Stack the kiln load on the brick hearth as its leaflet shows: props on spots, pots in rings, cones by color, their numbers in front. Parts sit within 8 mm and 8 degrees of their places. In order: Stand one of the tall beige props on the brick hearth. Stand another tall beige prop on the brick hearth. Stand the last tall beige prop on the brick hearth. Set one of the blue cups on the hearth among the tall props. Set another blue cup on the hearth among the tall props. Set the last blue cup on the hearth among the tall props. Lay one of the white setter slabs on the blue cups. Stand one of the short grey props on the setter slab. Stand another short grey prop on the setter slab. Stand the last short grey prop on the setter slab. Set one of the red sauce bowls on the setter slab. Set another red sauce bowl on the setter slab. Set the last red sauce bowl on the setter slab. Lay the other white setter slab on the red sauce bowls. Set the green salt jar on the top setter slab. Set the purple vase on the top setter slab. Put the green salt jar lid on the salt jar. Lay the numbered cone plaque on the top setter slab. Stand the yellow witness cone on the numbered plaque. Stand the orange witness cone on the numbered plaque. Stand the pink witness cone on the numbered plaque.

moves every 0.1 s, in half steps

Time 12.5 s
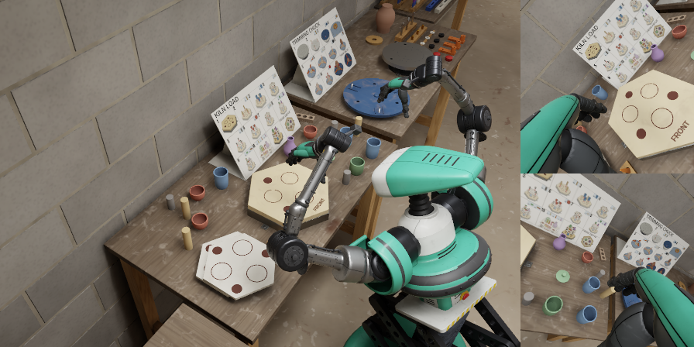C544 R612751597500600500440500580096t515488623i521606624m504606625r487607622l472604602e684763593 L534759527500600500560500420096t515512623i521394624m504394625r487393622l472396602e513769456

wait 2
Li501500500r500511501l500502501
Li502500500m501500500r500542494l502524507
Lm502500500r502564467l506554496
Li502500500r503553447l507562469
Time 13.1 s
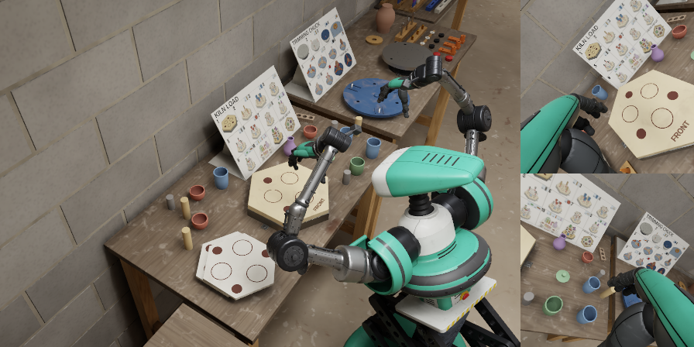C544 R612751597500600500440500580096t515488623i521606624m504606625r487607622l472604602e684763593 L534759527500600500560500420096t515512623i523395624m505394625r488435615l474421609e513769456

Lr502526452l504540454
Ll502514464
Lr500500493l501500484
Lr500500498l501500497
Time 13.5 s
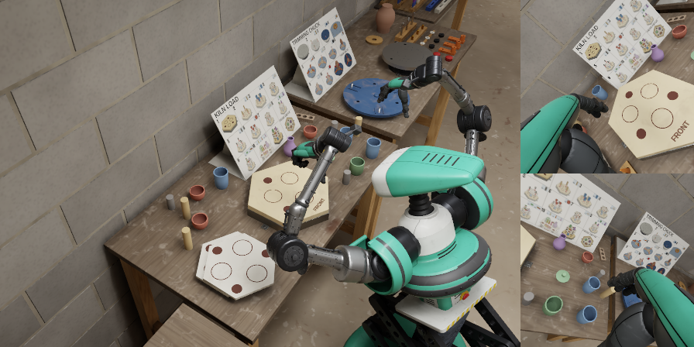C544 R612751597500600500440500580096t515488623i521606624m504606625r487607622l472604602e684763593 L534759527500600500560500420096t515512623i524395624m506394625r490461568l478462565e513769456

Lr500499499l501500498
Ri501500500r500489501l500498501 Ll500500498
Ri502500500m501500500r500458494l502476507
Rm502500500r502436467l506446496 Ll500500498
Rm502500500r503447447l507438468
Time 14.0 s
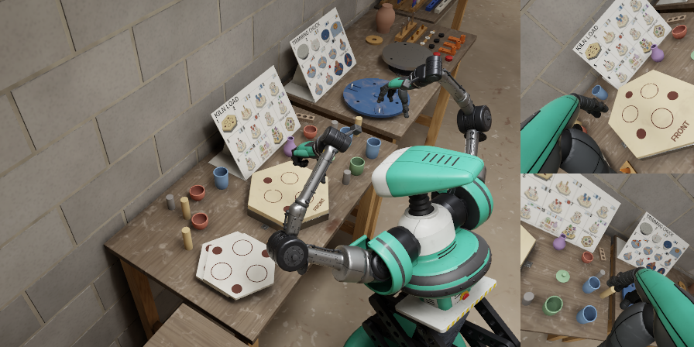C544 R612751597500600500440500580096t515488623i523605624m505606625r488565615l474579609e684763593 L534759527500600500560500420096t515512623i524395624m506394625r490460566l478461561e513769456

Ri501500500r502475452l504460454
Rl502486464
Rr500500493
Rr500500498l501500497
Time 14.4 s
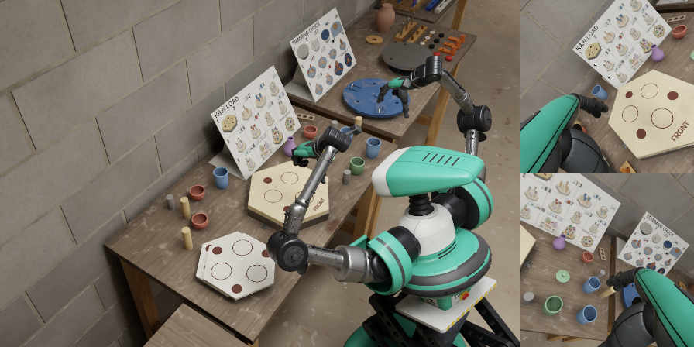C544 R612751597500600500440500580096t515488623i524605624m506606625r490540568l478538565e684763593 L534759527500600500560500420096t515512623i524395624m506394625r490460566l478462560e513769456

R502496498l501500498 L502496498
R502486496r500500499l501500498e502488496 L502486496e502490500
R504472496502500502500e503476494 L504474496502500502500e504478498
R503462494l500500498e505466494 L506462496e505466494
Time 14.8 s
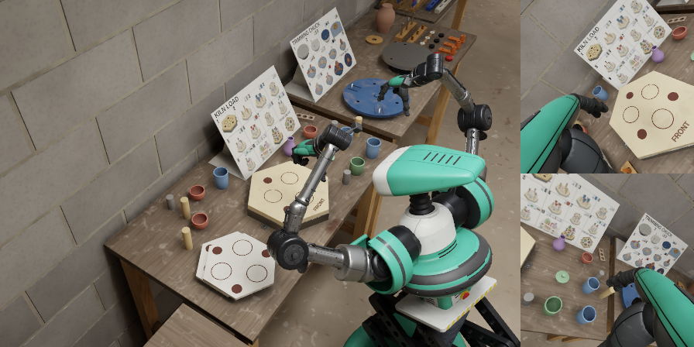C544 R612748597499600500440499580096t515488623i524605624m506606625r490540566l479538562e684761592 L534756526500600501560501420096t515512623i524395624m506394625r490460566l478462560e513767456

R503456494e503460494 L504456496e506460496
R504450496e498456494 L502450496e506456499
R502446500l500501499e493454493 L500446498e508452501
R500454500e498458494 L500454500e506458499
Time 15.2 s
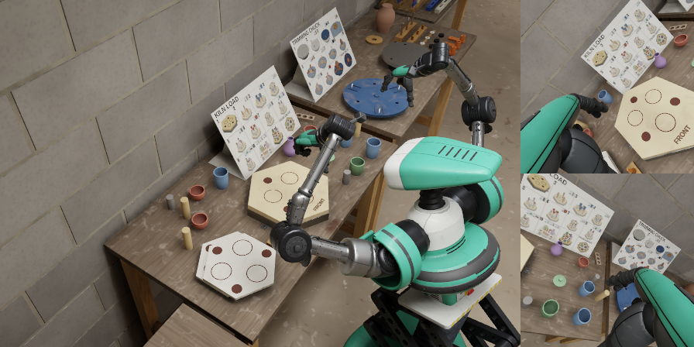C544 R613737596499600501440499580096t515488623i524605624m506606625r490540566l479538560e684751590 L535745525499600502560502420096t515512623i524395624m506394625r490460566l478462560e515757455

R500458500e501458492 L500458500e506460498
R500456500e501458492 L502458500e508460495
R500460500e501462492 L502460498e507460493
R500462500e503464494 L500462500e505462494
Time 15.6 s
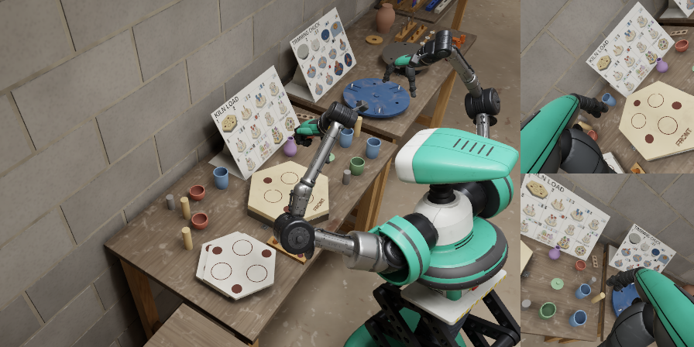C544 R613729596499600501440499580096t515488623i524605624m506606625r490540566l478539560e684742589 L535737525499600501560501420096t515512623i524395624m506394625r490460566l478462560e516748455

R500460500e505460492 L500460500e507460493
R500460500e505460492 L500458500e507460493
R500460500e501462492 L500458500e508460495
R500460500e501462492 L500460500e508460495
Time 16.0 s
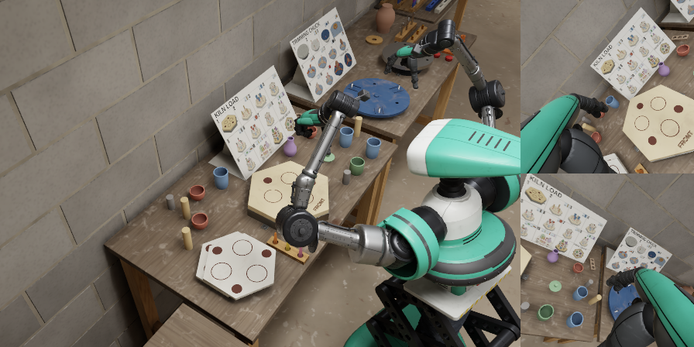C544 R613720596499600501440499580096t515488623i524605624m506606625r490540566l478539560e685734587 L535727525499600501560501420096t515512623i524395624m506394625r490460566l478462560e518740454

R500460500e501462492 L500462500e507462493
R500462500e501462492 L500462500e507462493
R498460500e499462492 L500460500e508462497
R498462500e501462492 L500460502e508462495
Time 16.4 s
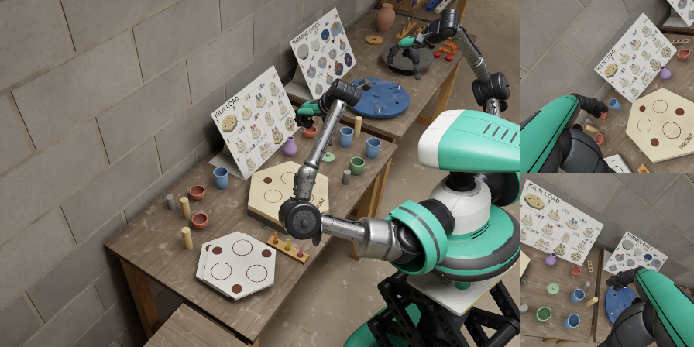C544 R613711596499600501440499580096t515488623i524605624m506606625r490540566l478539560e685726585 L535719525500600501560501420096t515512623i524395624m506394625r490460566l478462560e520731453

R500462500e501464492 L498460502e508462497
R500464502e499468494 L500464500e506466499
R500460502e497464492 L500462500e506464499
R498460500e497462492 L498462502e508462497
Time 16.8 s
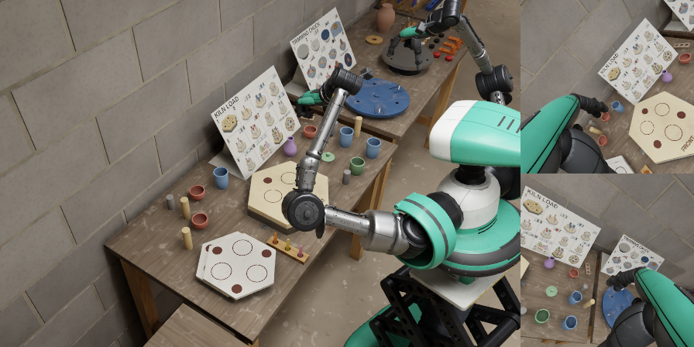C544 R613703597499600501440499580096t515488623i524605624m506606625r490540566l478539560e684718583 L535711526499600501560501420096t515512623i524395624m506394625r490460566l478462560e521723453

R500464500e498466494 L498464500e506466499
R498462502e498466494 L498462500e506464501
R498460502e495462492 L500458502e506462503
R498462502e494466495 L500462502e506464505
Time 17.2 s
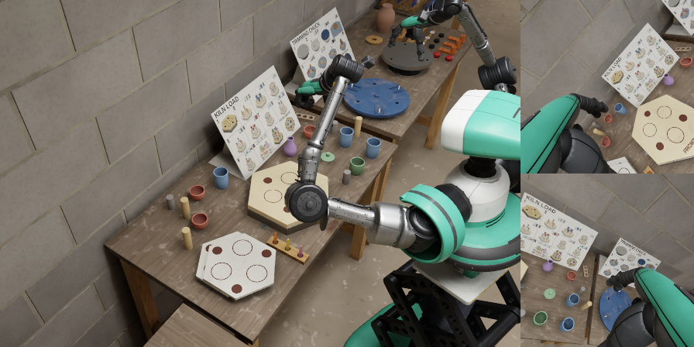C544 R612695597499600501440499580096t515488623i524605624m506606625r490540566l478539560e684710582 L534702526500600501560501420096t515512623i524395624m506394625r490460566l478462560e523716453

R498470502e498470496 L498470502e504470502
R498480502498500500500e500478496 L498478502500500500500e502478502
R498490502 L498490502498500498500
R500500502
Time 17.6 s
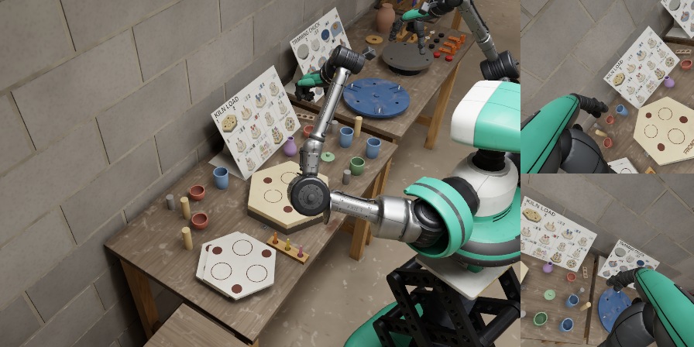C544 R612691597499600500440500580096t515488623i524605624m506606625r490540566l478539560e683706581 L534698526500600501560500420096t515512623i524395624m506394625r490460566l478462560e523711453

hold
R500496500
hold
hold
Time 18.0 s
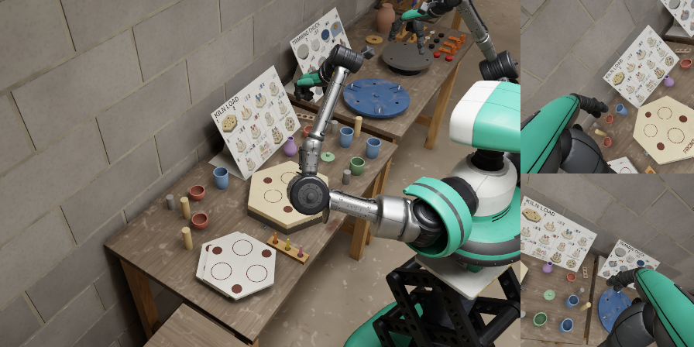C544 R612691598499600500440500580096t515488623i524605624m506606625r490540566l478539560e683706581 L534698527500600500560500420096t515512623i524395624m506394625r490460566l478462560e523711454

R512524499502498500500t500505501i500492501m500495500e530508501 L497518488500502502500t500495501i500508501m500505500e494506472
R526550502504492500500t500510501i500486501m500489500e570518500 L490540477502508504500t500490501i500514501m500511500e491514437
R560564503506480501500t500511501i500486501m500488500e610536495 L477550446502520506500t500489501i500514501m500512500e493528390
R595564504508468501500t500513500i500489500m500488500e633556483 L467548416505530508500t500487500i500511500m500512500e502540359
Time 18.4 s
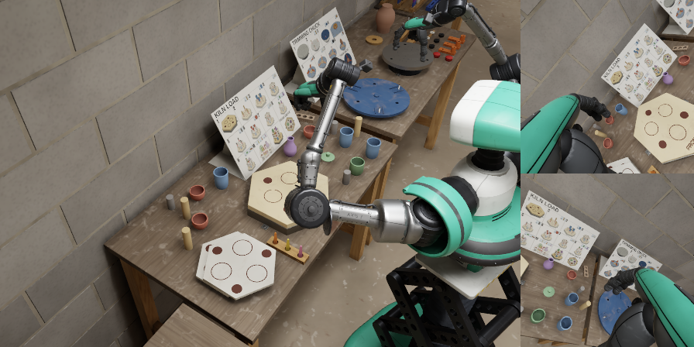C544 R618700598499600503435498576083t515497624i524593626m506597625r490540566l478539560e696710581 L531705522498600501554502416083t515503624i524407626m506403625r490460566l478462560e522715441

R621554504510462503500t500512500i500490500m500488500e647560464 L461540397507538509500t500488500i500510500m500512500e523542342
R631544505512458503500t500512500i500496500m500489500e653552439 L457534389507540511500t500488500i500504500m500511500
R635536507512458503500t500507500i500496500m500495500e649542415 L454528387507542511500t500493500i500504500m500505500
R635532509512458503500t500501500i500500499m501500500e637526392 L453526390505542512500t500499500i500500499m501500500
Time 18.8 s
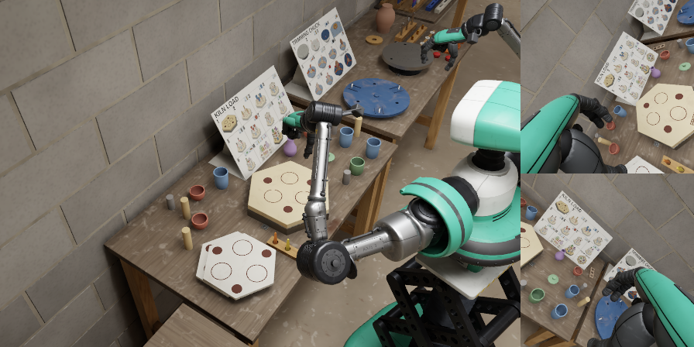C544 R644710600495599511416490553060t515510624i524585626m506584625r490540566l478539560e727721569 L521713500491599508528511404060t515490624i524415626m506416625r490460566l478462560e531722408

R635532511512458503500t500507500i500495500m500497500r500501499l500500499e620512374 L451524390505542510500t500493500i500505500m500503500r500500499l500499498
R635528511512458503500t500501500i500499500m500498500r500501500l501500500e596506376 L450522388507542509500t500499500i500501500m500502500l500499499
R633528511512460503500t500507500i500497501m500496500r500500499l501500499 L451522390507540509500t500494500i500504501m500504500
R627526511510464503500t500498500i500501500m500499500r500500501l501500500 L453522398505534510500t500502500i500499500m500501500
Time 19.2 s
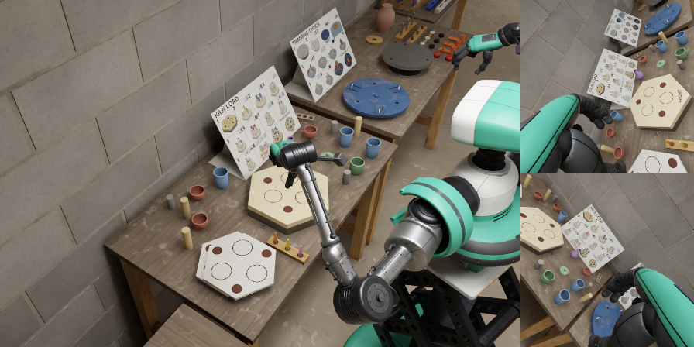C544 R672717602489598518404484525054t515513624i524582626m506583625r490541566l479539560e748723543 L511718476486598517498517401054t515487624i524418626m506418625r490460566l478461559e549724387

R603522509506476501500 L463518421502522506500r500500501
R573516508502488500500 L473512446500510504500
R537510505 L486506473
R512504503
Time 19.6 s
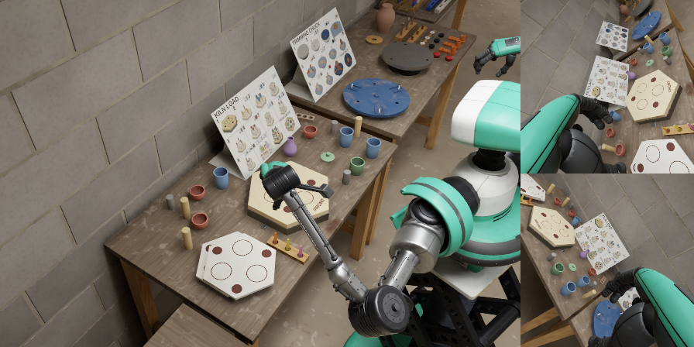C544 R688721603485597520402482513055t515512624i524583625m506582625r490540566l479539559e752725534 L505721464484597520487518403055t515488624i524417625m506418625r490460566l478461559e555726383

hold
hold
hold
B504500503
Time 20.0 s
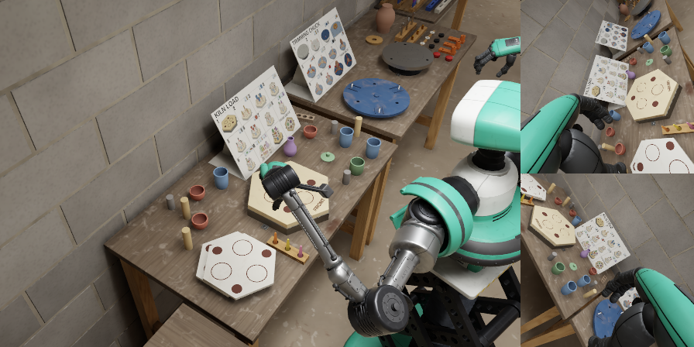C544 R688721603486597520402483513056t515512624i524583625m506582625r490540566l479539559e752725534 L505721464484597520487518402055t515488624i524417625m506418625r490460566l478461559e554726383

B511500508
B519501515
B526501520
B533501525
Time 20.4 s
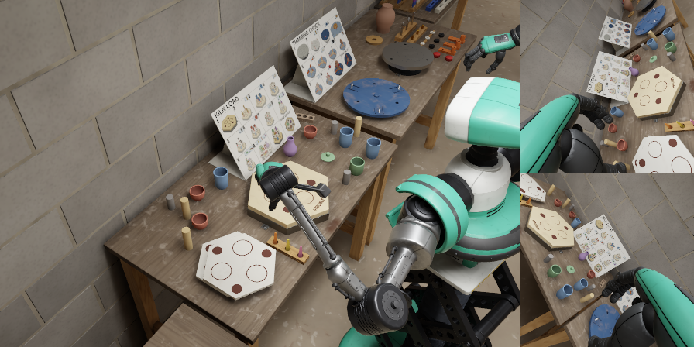C544 R679721610485597519402483509056t515512624i524583625m506582625r490540566l479539559e745725544 L501721464483597519491518402055t515488624i524417625m506418625r490460566l478461559e553725385

B538502529
B542502533
R498498500 B545502535
B546502536
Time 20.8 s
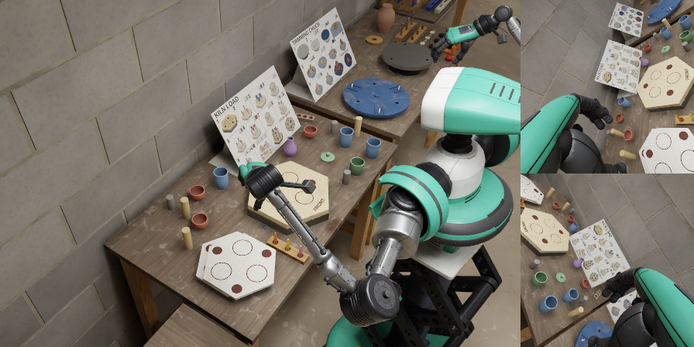C544 R654721626483597518401483500056t515512624i524583625m506582625r490540566l479539559e726725566 L491721464482597517500518402055t515488624i524417625m506418625r490460566l478461559e550726390

B546503536
B545503535
B543502533
B538501530
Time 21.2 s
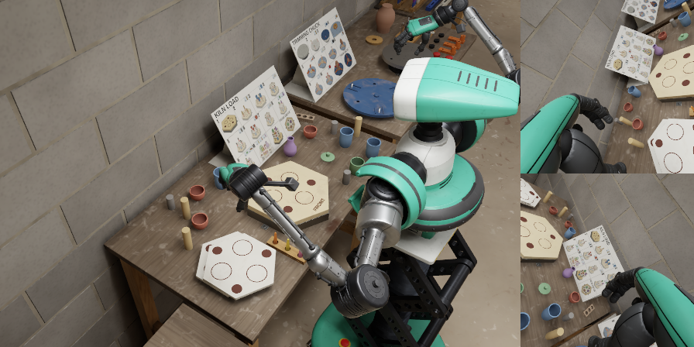C544 R625721641482597516402483490056t515512624i524583625m506582625r490540566l479539559e703725589 L479721463480597515510517402055t515488624i524417625m506418625r490460566l478461559e547726395

B532501525
B525501520
B518501514
B511501508
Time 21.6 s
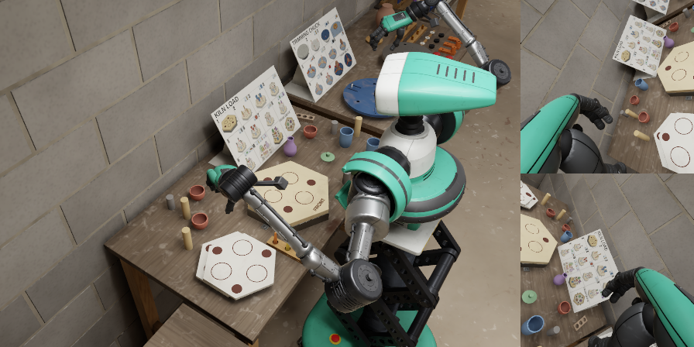C544 R607721648481597514403483484056t515512624i524583625m506582625r490540566l479539559e689724601 L473721461480597514516517403055t515488624i524417625m506418625r490460566l478461559e544725398

hold
hold
hold
hold
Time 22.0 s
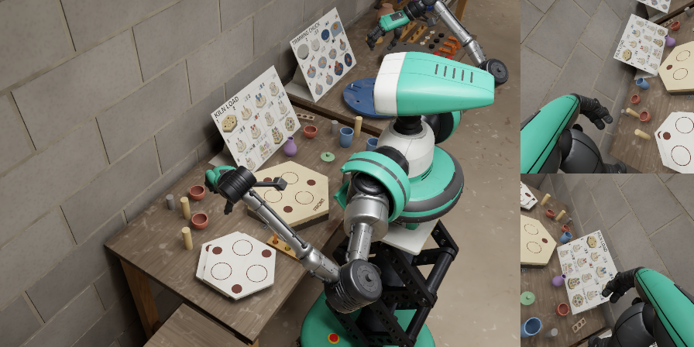C544 R606720648481597514403483484056t515512624i524583625m506582625r490540566l479539559e687724602 L473721461479597514517518403055t515488624i524417625m506418625r490460566l478461559e544725398

hold
hold
hold
hold
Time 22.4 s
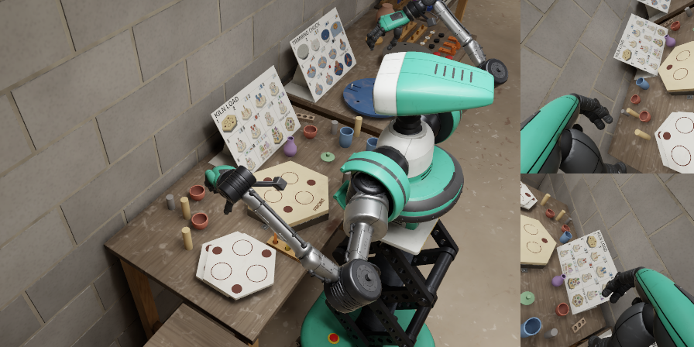C544 R606721648481597514403483484056t515512624i524583625m506582625r490540566l479539559e687725602 L472721461479597514517517403055t515488624i524417625m506418625r490460566l478461559e544725398

R499530506500492498500 L493512513499496490500
R495562512500482498500 L484528527500492478500
R493582517501466494500 L475540538499486464500
R492586519501450492500 L469544543500482454500
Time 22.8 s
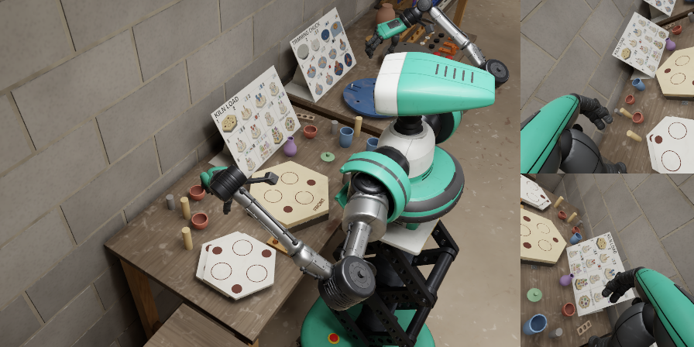C544 R606731650481597512406485471056t515512624i524583625m506582625r490540566l479539559e687725602 L470726465493599513524514404055t515488624i524417625m506418625r490460566l478461559e539724400

R490590519501442490500 L468548545500480448500
R491590517501440490500 L470548545500482450500
R493588517503438490500 L475540538499486462500
R493588517503438490500 L482532530498490476500
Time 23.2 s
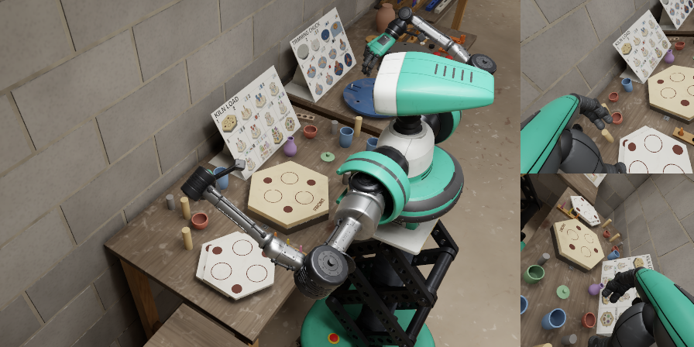C544 R604748653483598506423491437056t515512624i524583625m506582625r490540566l479539559e680725611 L466735474524596514538504408055t515488624i524417625m506418625r490460566l478461559e526723406

R493588517503438488500 L491518517499494488500
R491588517501440488500
R491588517501440490500 L500500498
R491588517503438490500
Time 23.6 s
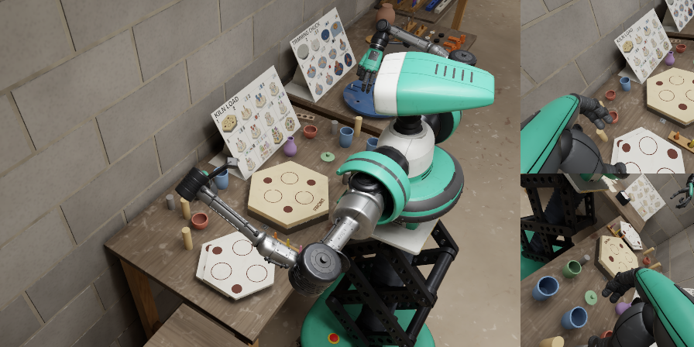C544 R603769657490600501462497407056t515512624i524583625m506582625r490540566l479539559e667726621 L464738477531594514541500409055t515488624i524417625m506418625r490460566l478461559e524723407

R491588515503438490500
R491588515503440490500
R491592517503446490500
R491594517503454492500
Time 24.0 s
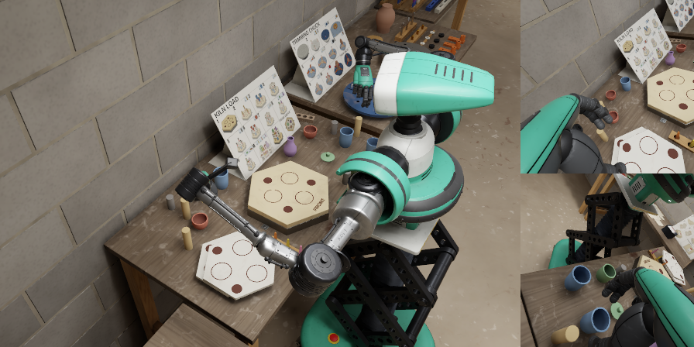C544 R601789661498600499505499400056t515512624i524583625m506582625r490540566l479539559e653731627 L464738477531594514541500409055t515488624i524417625m506418625r490460566l478461559e524723407

R493584511502472496500e455516514
R496566504502490498500
R500534502
R502512500
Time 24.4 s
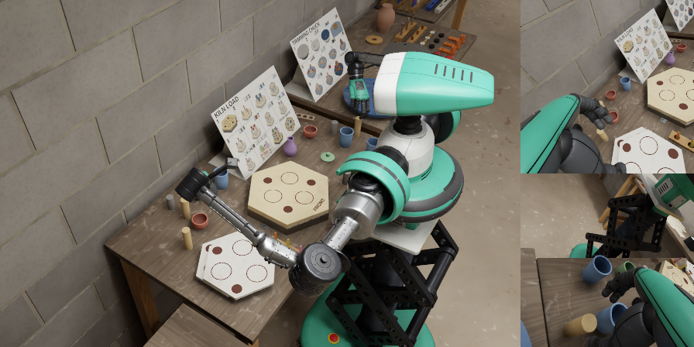C544 R600803662500600500517500402056t515512624i524583625m506582625r490540566l479539559e647734629 L464738477531594514541500409055t515488624i524417625m506418625r490460566l478461559e524723407

hold
hold
hold
hold
R500498502
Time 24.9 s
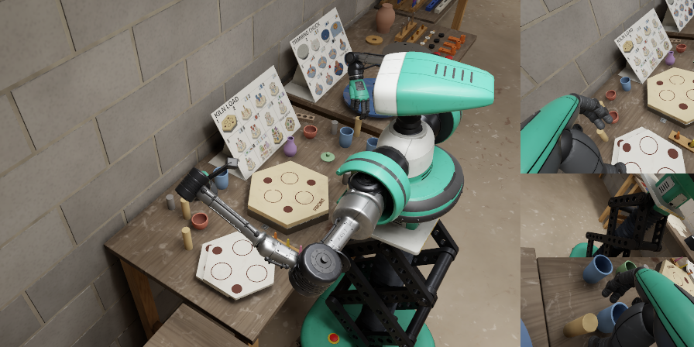C544 R600803662500600500517500401056t515512624i524583625m506582625r490540566l479539559e647734629 L464738477531594514541500409055t515488624i524417625m506418625r490460566l478461559e524723407

hold
R498498500
hold
hold
hold
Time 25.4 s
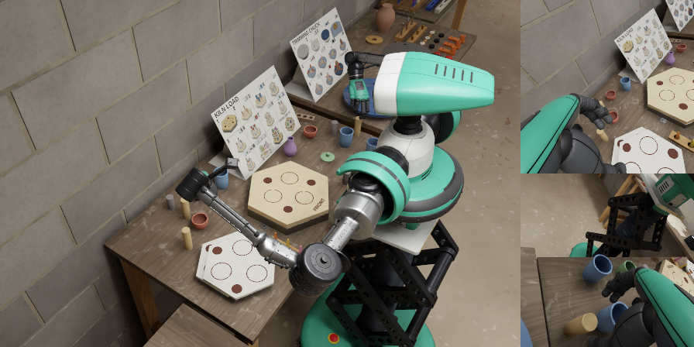C544 R600803662500600500517500401056t515512624i524583625m506582625r490540566l479539559e647734629 L464738477531594514541500409055t515488624i524417625m506418625r490460566l478461559e524723407

R502516506t500505500i500495500m500495500
R505532510
R505542508t500505500i500495500m500495500
R502542504t500504500i500495500m500495500
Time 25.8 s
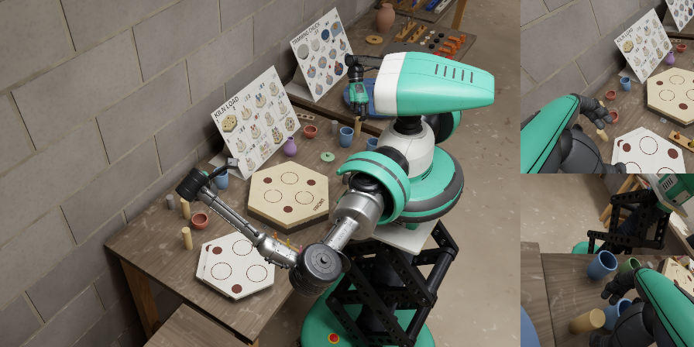C544 R601807664500600500517500401048t515515624i524578625m506578625r490540566l479539559e644736630 L464738477531594514541500409055t515488624i524417625m506418625r490460566l478461559e524723407

R500540502t500504500i500495500m500495500
R500534500t500504500i500495500m500495500
R502520500t500504500i500495500m500495500
Rt500504500i500495500m500495500
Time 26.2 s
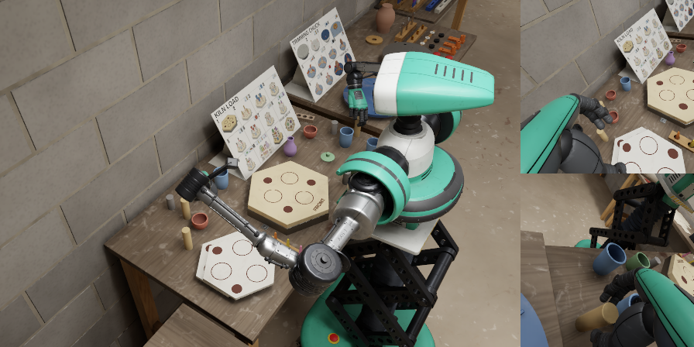C544 R601815664500600500517500401037t515520624i524572625m506571625r490540566l479539559e642738630 L464738477531594514541500409055t515488624i524417625m506418625r490460566l478461559e524723407

R500500500t500504500i500495500m500495500
Rt500504500i500495500m500495500
Rt500504500i500495500m500495500
Rt500504500i500495500m500495500
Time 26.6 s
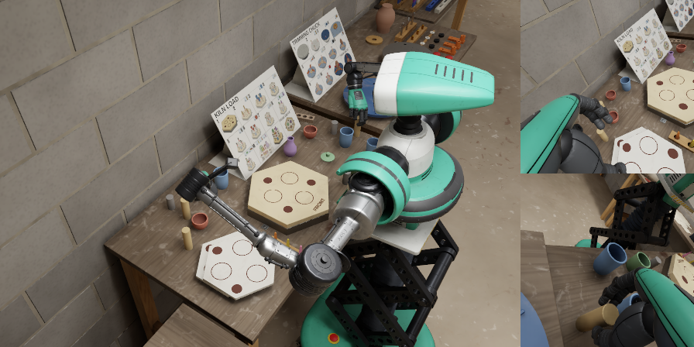C544 R601815664500600500517500401026t516525624i524566625m506565626r490540566l479539559e642738630 L464738477531594514541500409055t515488624i524417625m506418625r490460566l478461559e524723407

Rt499505500i500495500m500495500
Rt499500500i500494500m500500499
Rt500503499i500498499m500498499
Rt501509498i499497499m500496498r500500498l500500499
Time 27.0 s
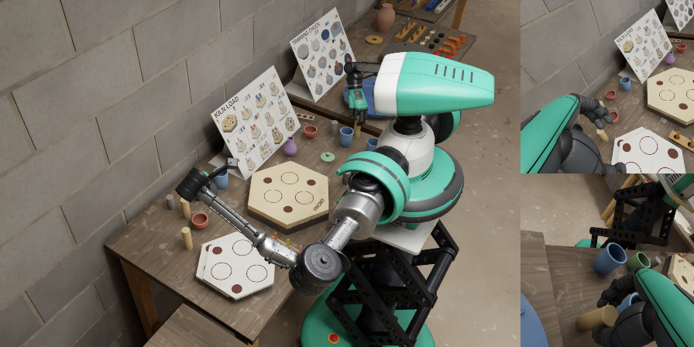C544 R601815664500600500517500401023t515524625i524562626m506564625r490540566l479539559e642738630 L464738477531594514541500409055t515488624i524417625m506418625r490460566l478461559e524723407

R500496500t501513497i499497498m500494498r500500497l500500497
R500478500
R500452498i499495498r500500497
R495422492m500494498r500500497l501501498
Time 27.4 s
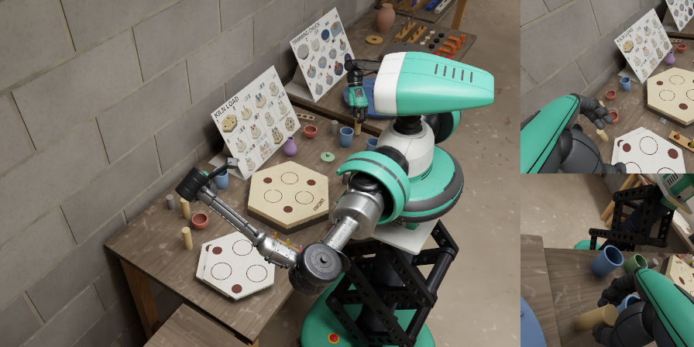C544 R601811664500600500517500401021t515527624i524563625m506564625r490540563l479539557e644737630 L464738477531594514541500409055t515488624i524417625m506418625r490460566l478461559e524723407

R491402485t501512497i499494499m500493498l501501498
R479404468t501514497r500500497l501501498
R468418449t502515496i499493498m499492497r500500497l500500498
R452440426l500500498
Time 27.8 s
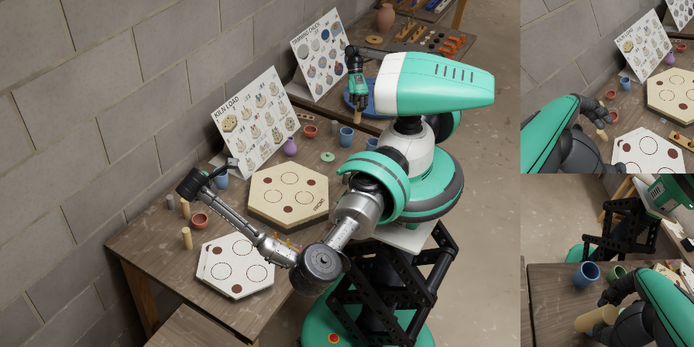C544 R596792657500600501517501401021t515527624i524563626m507563626r490540560l479540554e650732629 L464738477531594514541500409055t515488624i524417625m506418625r490460566l478461559e524723407

R440462407r500501497l500500498
R431486395t501515496l500501498e494494502
R429500392e484496505
R429508390
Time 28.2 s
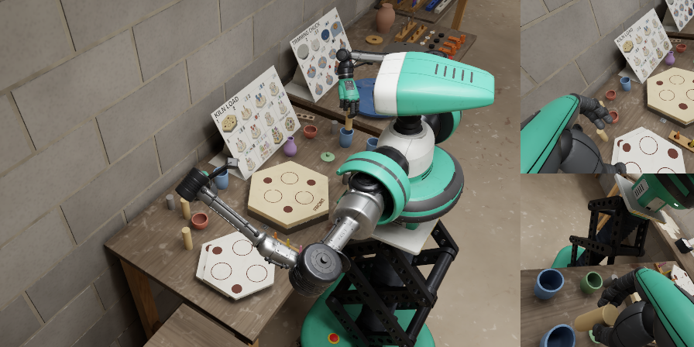C544 R583787637500600501517501401021t516527624i524562625m506563625r490541557l479541552e649731629 L464738477531594514541500409055t515488624i524417625m506418625r490460566l478461559e524723407

R428510388r500501499l500501499
R428508388
R426508388
R426510388r499501499
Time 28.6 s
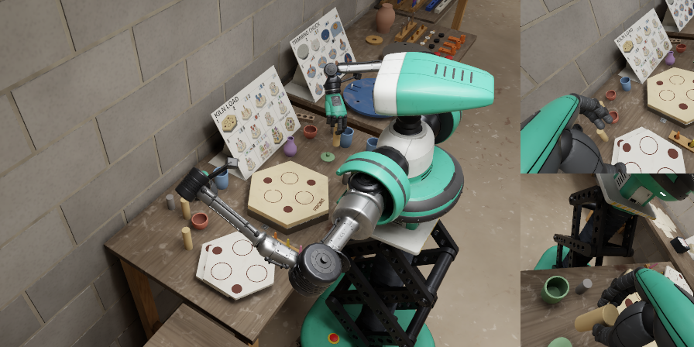C544 R568789613501600501517501401021t516527624i524562625m506563625r490542556l478542551e641733631 L464738477531594514541500409055t515488624i524417625m506418625r490460566l478461559e524723407

R426510388e426512506
R427508390e420510503
R429508392e413512497
R433510397e417514493
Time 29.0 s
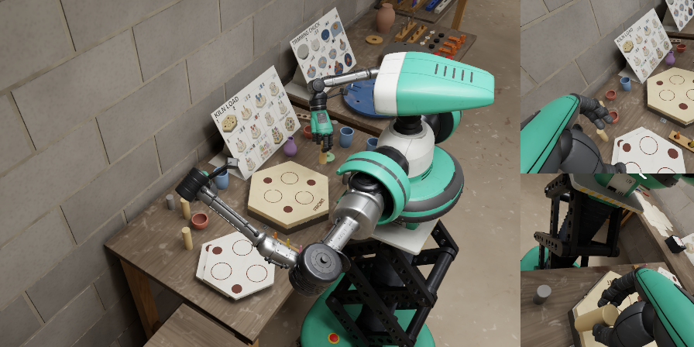C544 R552791590501600501517501402021t516527624i524562625m506563625r490542556l478542551e624736631 L464738477531594514541500409055t515488624i524417625m506418625r490460566l478461559e524723407

R440510409e423512488
R459520437
R479528466
R493522487
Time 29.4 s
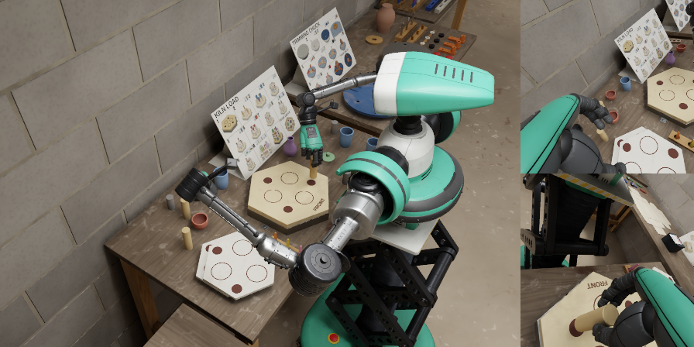C544 R543795577501600501517501401021t516527624i524562625m506563625r490542556l478542551e612739629 L464739477531594514541500409055t515488624i524417625m506418625r490460566l478461559e524723407

L502498502
hold
hold
R496512502
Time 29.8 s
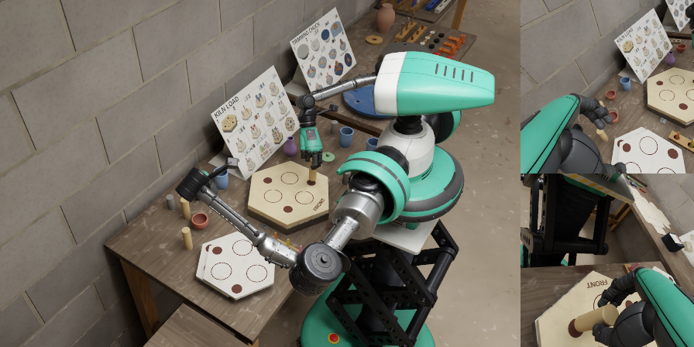C544 R543796576500600500517500401021t516527624i524562625m506563625r490542556l478542551e612739629 L464738477531594514541500409055t515488624i524417625m506418625r490460566l478461559e524723407

R497524506
R498528504
R498524502
R498516500
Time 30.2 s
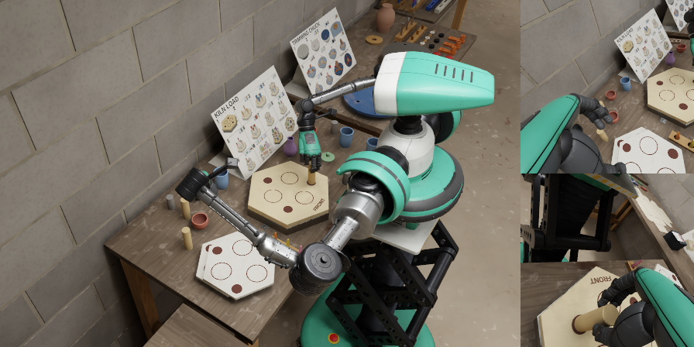C544 R542801577500600500517500401021t516527624i524562625m506563625r490542556l478542551e611742628 L464738477531594514541500409055t515488624i524417625m506418625r490460566l478461559e524723407

R500504500
Rt500515496r500501500
hold
Rt500511497i499495498m500494498
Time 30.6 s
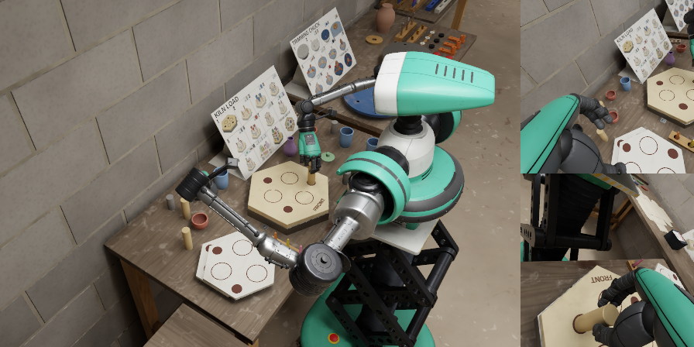C544 R542802577500600500517500401021t516527624i524562625m506563625r490543556l478542551e611742628 L464738477531594514541500409055t515488624i524417625m506418625r490460566l478461559e524723407

Rt500504499i500498499m500498499r500499500
Rt500499500i500501500m500501500r500499500
R500498500t500499500i500501500
Rt500498500i500502500m500502500
Rt500498500i500503500m500502500
Rt500495500i500507500m500507500r500500501l500499501
